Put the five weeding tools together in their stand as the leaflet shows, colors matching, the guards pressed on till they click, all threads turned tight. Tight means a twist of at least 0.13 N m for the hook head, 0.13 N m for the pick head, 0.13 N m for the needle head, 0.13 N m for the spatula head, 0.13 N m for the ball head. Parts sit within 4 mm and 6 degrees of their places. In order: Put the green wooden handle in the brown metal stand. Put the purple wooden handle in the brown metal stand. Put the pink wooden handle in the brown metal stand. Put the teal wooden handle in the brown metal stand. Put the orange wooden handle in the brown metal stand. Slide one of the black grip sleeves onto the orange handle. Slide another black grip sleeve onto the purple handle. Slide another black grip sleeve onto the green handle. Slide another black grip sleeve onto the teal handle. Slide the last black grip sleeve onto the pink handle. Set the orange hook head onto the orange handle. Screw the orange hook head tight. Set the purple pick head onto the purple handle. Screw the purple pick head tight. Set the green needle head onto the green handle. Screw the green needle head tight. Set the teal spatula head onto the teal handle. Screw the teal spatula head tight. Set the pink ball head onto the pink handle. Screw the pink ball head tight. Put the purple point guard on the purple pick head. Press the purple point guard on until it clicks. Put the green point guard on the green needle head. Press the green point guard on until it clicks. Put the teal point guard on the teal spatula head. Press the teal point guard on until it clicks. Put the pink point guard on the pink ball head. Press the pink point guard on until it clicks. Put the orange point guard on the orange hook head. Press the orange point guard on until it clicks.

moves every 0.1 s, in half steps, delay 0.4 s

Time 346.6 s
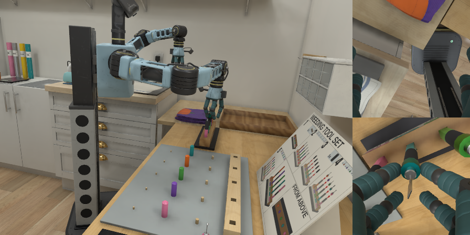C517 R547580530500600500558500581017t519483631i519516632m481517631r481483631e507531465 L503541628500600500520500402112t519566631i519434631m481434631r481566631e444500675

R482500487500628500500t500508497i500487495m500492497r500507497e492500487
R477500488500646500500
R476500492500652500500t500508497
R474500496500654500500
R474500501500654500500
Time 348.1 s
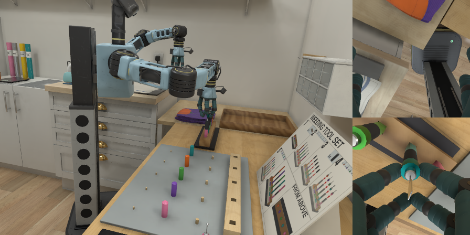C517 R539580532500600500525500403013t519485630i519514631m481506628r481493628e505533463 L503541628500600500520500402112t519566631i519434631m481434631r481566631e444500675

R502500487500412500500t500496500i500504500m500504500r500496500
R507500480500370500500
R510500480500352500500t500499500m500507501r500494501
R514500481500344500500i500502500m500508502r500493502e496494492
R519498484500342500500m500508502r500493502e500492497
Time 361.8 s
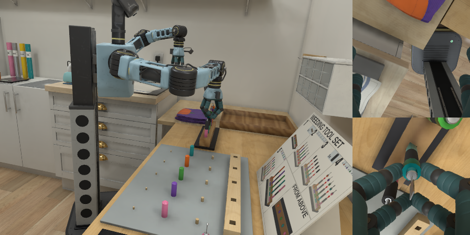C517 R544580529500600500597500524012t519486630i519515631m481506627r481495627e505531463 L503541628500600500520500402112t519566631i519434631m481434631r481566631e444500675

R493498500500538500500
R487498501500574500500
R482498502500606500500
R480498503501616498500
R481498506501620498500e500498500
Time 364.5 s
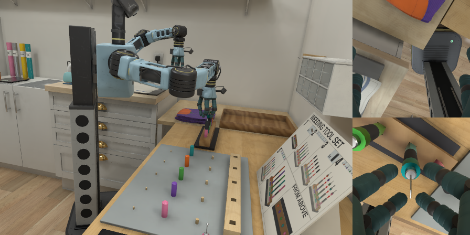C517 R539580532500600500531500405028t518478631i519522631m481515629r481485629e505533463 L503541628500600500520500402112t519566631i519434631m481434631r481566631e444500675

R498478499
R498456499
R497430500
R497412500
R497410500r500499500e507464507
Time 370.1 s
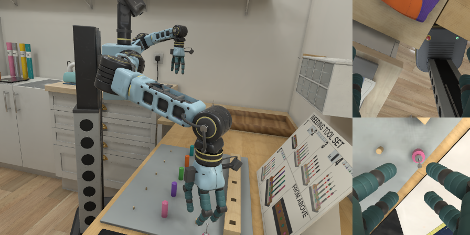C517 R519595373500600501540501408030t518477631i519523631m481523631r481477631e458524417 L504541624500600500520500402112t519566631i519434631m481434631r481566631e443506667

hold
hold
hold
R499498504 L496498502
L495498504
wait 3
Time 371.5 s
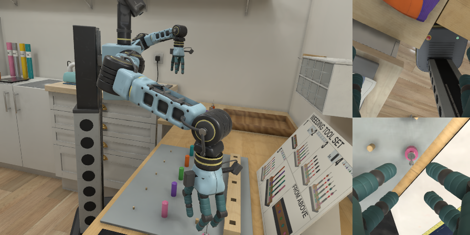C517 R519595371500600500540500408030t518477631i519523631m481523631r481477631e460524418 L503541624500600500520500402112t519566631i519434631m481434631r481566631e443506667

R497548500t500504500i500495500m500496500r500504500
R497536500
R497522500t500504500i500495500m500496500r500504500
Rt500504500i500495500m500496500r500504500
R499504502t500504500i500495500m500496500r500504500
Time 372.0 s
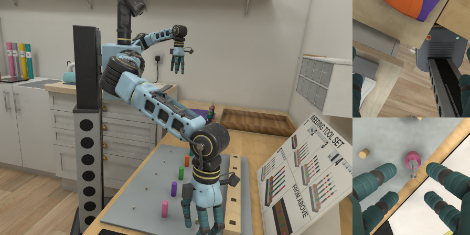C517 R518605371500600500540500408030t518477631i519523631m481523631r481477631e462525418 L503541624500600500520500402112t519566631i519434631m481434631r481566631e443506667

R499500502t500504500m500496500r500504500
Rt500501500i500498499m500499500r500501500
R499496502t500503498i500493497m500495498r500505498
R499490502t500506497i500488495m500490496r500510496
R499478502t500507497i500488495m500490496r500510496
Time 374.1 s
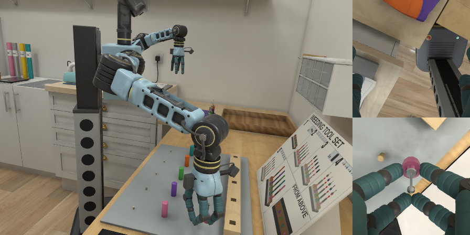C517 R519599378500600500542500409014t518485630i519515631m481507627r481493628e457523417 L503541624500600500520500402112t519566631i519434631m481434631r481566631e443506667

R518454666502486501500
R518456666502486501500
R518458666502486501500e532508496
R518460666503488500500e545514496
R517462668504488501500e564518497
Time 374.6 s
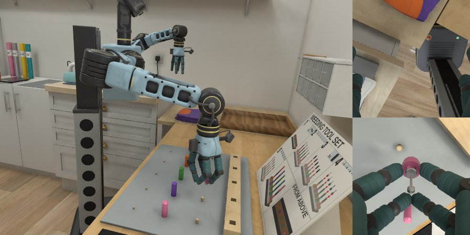C517 R523589408501600499550499413014t518485630i519515631m481507627r481493628e448520418 L503541624500600500520500402112t519566631i519434631m481434631r481566631e443506667

R517466668504488501500e582520500
R517468668502486501500
R517470668502486501500
R519472669502486501500
R519476669503486500500
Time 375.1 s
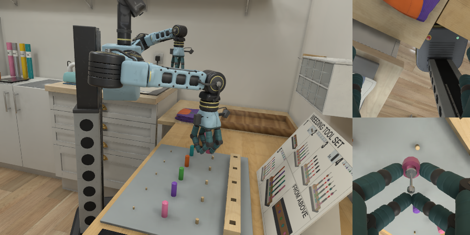C517 R527581440501600499557499418014t518485630i519515631m481507627r481493628e454521418 L503541624500600500520500402112t519566631i519434631m481434631r481566631e443507667

R518478671503486500500
R519480669503486500500
R517482668503486500500e646518585
R518486663501486498500e638512599
R513490645501488498500
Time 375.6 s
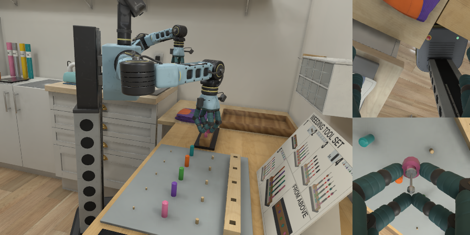C517 R531576473500600499564500424014t518485630i519515631m481507627r481493628e476525420 L503541624500600500520500402112t519566631i519434631m481434631r481566631e443507667

R511492621501490498500
R506494583
R504496552
R501498526
hold
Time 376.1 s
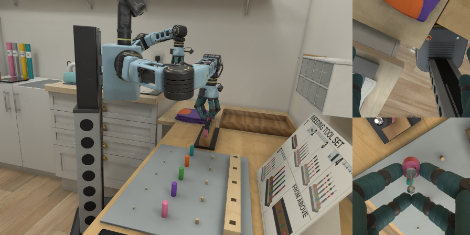C517 R535573504500600499571500430014t518485630i519515631m481507627r481493628e503529436 L503541624500600500520500402112t519566631i519434631m481434631r481566631e443507667

hold
hold
hold
hold
hold
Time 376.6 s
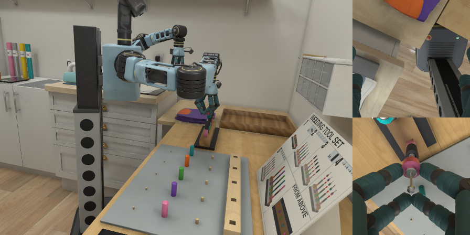C517 R536572516500600500573500432014t518485630i519515631m481507627r481493628e511529445 L503541624500600500520500402112t519566631i519434631m481434631r481566631e443507667

R498500496
hold
R498500496
hold
hold
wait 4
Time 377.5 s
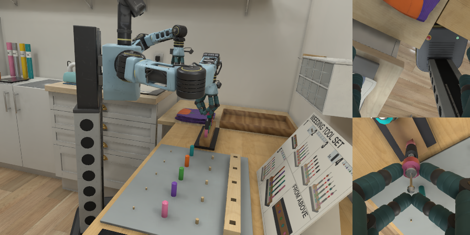C517 R536572516500600500573500432014t518485630i519515631m481507627r481493628e511529444 L503541624500600500520500402112t519566631i519434631m481434631r481566631e443507667

R498502499
R498506499
R497514498
R497522498
R497526498
R498524499
R498520499
R497518500
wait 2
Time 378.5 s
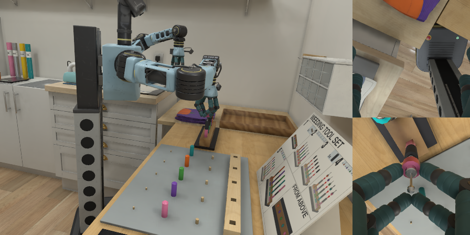C517 R536575515500600500573500432014t518485630i519515631m481507627r481493628e511530444 L503541624500600500520500402112t519566631i519434631m481434631r481566631e443507667

R498502499
hold
hold
R496500505500540500500
R495500511500582500500
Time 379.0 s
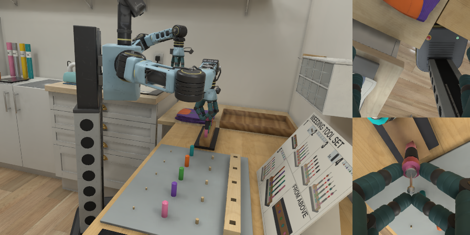C517 R536579516500600500573500432014t518485630i519515631m481507627r481493628e510532444 L503541624500600500520500402112t519566631i519434631m481434631r481566631e443507667

R493500517500618500500
R492500519500626500500e511500513
R493500513500596500500
R494500508502558501500t500506498i500491497r500502499
R498500503500528500500t500502499i500497499m500499500r500501500
R499500502500514500500t500499500i500501500m500501500r500499500
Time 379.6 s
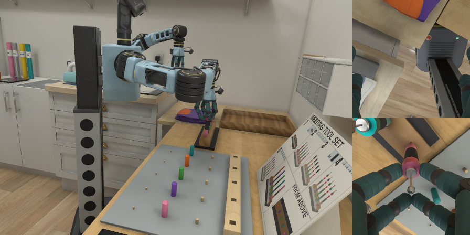C517 R536579517500600500548500412014t518485630i519515631m481507627r481493628e511532445 L503541624500600500520500402112t519566631i519434631m481434631r481566631e443507667

R498500499500508500500t500497500i500503500m500503500r500497500
R498500499t500496500i500504500m500504500r500496500
R498500499
Rm500505501r500494501
Rm500507502r500493502
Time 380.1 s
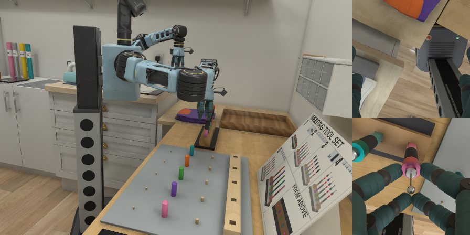C517 R535579519500600500506500400016t518484631i519516631m481507628r481493628e512532446 L503541624500600500520500402112t519566631i519434631m481434631r481566631e443507667

Ri500501500m500507502r500492502
R498500499500492500500m500506502r500494502
R500500493500452500500m500504502
R503502485500406500500t501499500r500498501
R507500480500370500500m500502501r500498501
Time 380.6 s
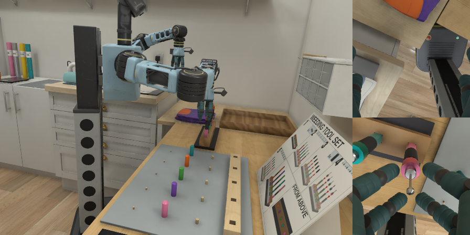C517 R535579519500600500504500400023t518480631i519520631m481514628r481486629e512532446 L503541624500600500520500402112t519566631i519434631m481434631r481566631e443507667

R511500478500352500500
R514500481500344500500e495494494
R517500483500342500500e496492495
R520500490500342500500e500492497
R522498494500342500500e504496505 L498500499
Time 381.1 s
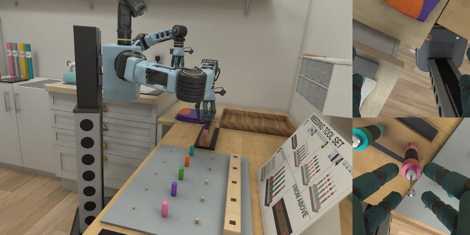C517 R536579517500600500540500408025t519480631i519520631m481520631r481480631e511532445 L503541624500600500520500402112t519566631i519434631m481434631r481566631e443507667

R522498501500342500500e507496507
R521498505500342500500
R520500510500342500500
R518500513500350500500t500504500i500495500m500495500r500505500
R512500511501392498500
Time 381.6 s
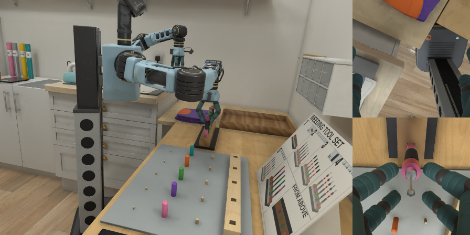C517 R539579515500600500599500489025t519479631i519520631m481520631r481480631e511531444 L503541624500600500520500402112t519566631i519434631m481434631r481566631e443507667

R504500505501442498500t500504500m500495500r500505500
R500498500t500504500i500497500m500497500r500503500
R497498498500504500500t500502500i500496499m500496499r500504499
R493498493500546500500t500504499i500491497m500492497r500509497
R488500489500592500500t500507497i500486495m500488495r500512495
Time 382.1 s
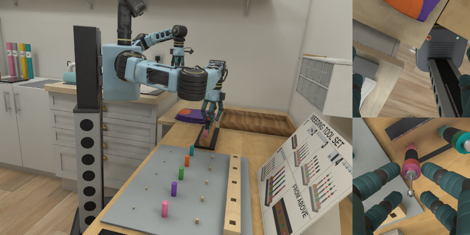C517 R543579516500600500562500579019t519482631i519517631m481517631r481483631e513531447 L503541624500600500520500402112t519566631i519434631m481434631r481566631e443507667

R482500487500628500500i500488495e491498489
R478500489500646500500t500508497i500487495m500493497r500507497e491496489
R476498492500652500500r500505498e493496490
R475498497500654500500e495502494
R474498501500654500500e496504495
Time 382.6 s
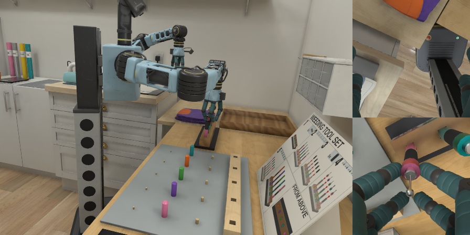C517 R543579516500600500569500573014t519484631i519515631m481508629r481492629e512532446 L503541624500600500520500402112t519566631i519434631m481434631r481566631e443507667

R475498507500654500500e500504500
R477498511500654500500e504502505
R479498515500654500500e507502510
R484500518500654500500e509502511
R489500519500646500500e511502515
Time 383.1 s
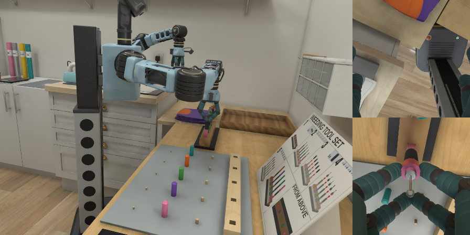C517 R539579515500600500598500481014t519485630i519514631m481506628r481494628e511531444 L503541624500600500520500402112t519566631i519434631m481434631r481566631e443507667

R492498514500608500500
R496498509501564498500t500506498i500491497m500497499r500503499
R498498503501530498500t500502500i500497499m500499500r500501500
R497498500501508498500t500499500i500501500m500501500r500499500
R500500493500462500500t500497500i500503500m500503500r500497500
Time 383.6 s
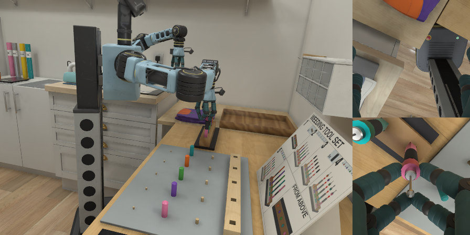C517 R535579518500600500534500406014t519485630i519514631m481506628r481494628e512532445 L503541624500600500520500402112t519566631i519434631m481434631r481566631e443507667

R501500486500412500500t500496500i500504500m500504500r500496500
R507500480500370500500
R510498480500350500500t500499500m500507501r500493501
R514498481500344500500i500502500m500508502r500492502e495494494
R517500483500342500500t500499500m500507502r500492502e496492495
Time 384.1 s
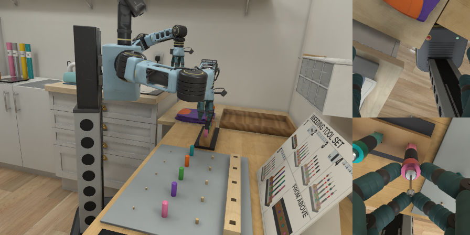C517 R535579519500600500510500400017t519483631i519517631m481508628r481492628e512532446 L503541624500600500520500402112t519566631i519434631m481434631r481566631e443507667

R521500488500342500500m500505502
R522500494500342500500m500504501r500496501
R522498501500342500500
R521498505500342500500
R520498510500342500500e513496517
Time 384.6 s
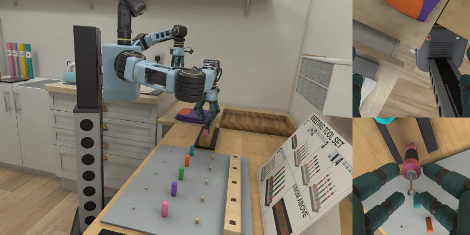C517 R537579515500600500586500449024t519480631i519520631m481517630r481483630e511532444 L503541624500600500520500402112t519566631i519434631m481434631r481566631e443507667

R518500513500350500500t500504500i500495500m500496500r500504500e513496517
R512500511500392500500
R505500506501442498500t500504500i500495500m500496500r500505500
Rt500501500i500498500m500499500r500501500
R497498498501504498500t500504499i500493498m500494498r500506498
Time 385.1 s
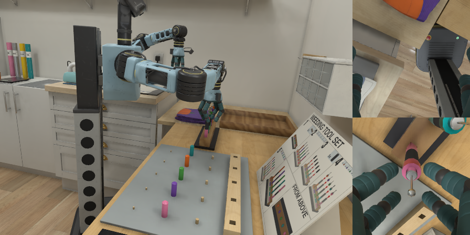C517 R542579515500600500586500551025t519479631i519521631m481520631r481480631e512532445 L503541624500600500520500402112t519566631i519434631m481434631r481566631e443507667

R493498493500546500500t500507497i500489495m500490496r500510496
R487500488500592500500t500508497i500487495m500488496r500512496
R482500487500628500500m500492497r500508497
R477500488500646500500e491498489
R476498492500652500500t500508498
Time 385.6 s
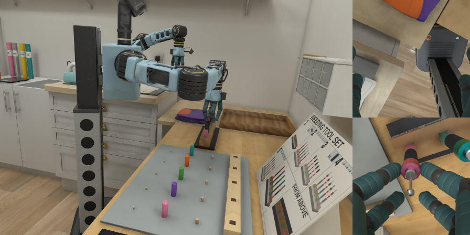C517 R544579517500600500555500584016t519483631i519516631m481516630r481485631e513531447 L503541624500600500520500402112t519566631i519434631m481434631r481566631e443506667

R475498497500654500500
R474498501500654500500
R475500507500654500500
R477500511500654500500e504504505
R479500515500654500500e507500510
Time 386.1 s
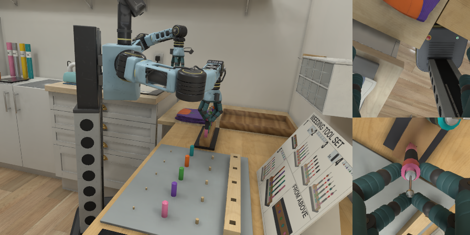C517 R541579515500600500597500522014t519485630i519515631m481507627r481494628e511531444 L503541624500600500520500402112t519566631i519434631m481434631r481566631e443507667

R484500518500654500500e509498509
R489500519500646500500t500506498i500489496m500498500r500502500
R492500514500608500500
R496500509500564500500t500504498i500492497m500499499r500501499
R498500503500530500500t500502499i500497499m500499499r500501499
